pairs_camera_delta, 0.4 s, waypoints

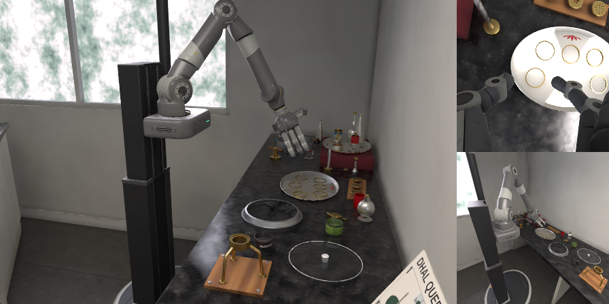R 320 -14 1678, 46 88 9, -16 19 -97, 58, tips 0 -42 176, 30 123 159, 0 40 178, -30 125 157. Base. Camera 604, -1 -96 -29

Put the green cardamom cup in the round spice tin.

position x=+5 y=+44 z=-146 rotation rx=-1.0 ry=+7.6 rz=+3.7 grip=+1 thumb thumb_x=+0 thumb_y=+0 thumb_z=+0 index index_x=+0 index_y=+3 index_z=-3 middle middle_x=+0 middle_y=+1 middle_z=+0 ring ring_x=+0 ring_y=+0 ring_z=+0 | base forward=+0 left=+0 turn_left=+0.0
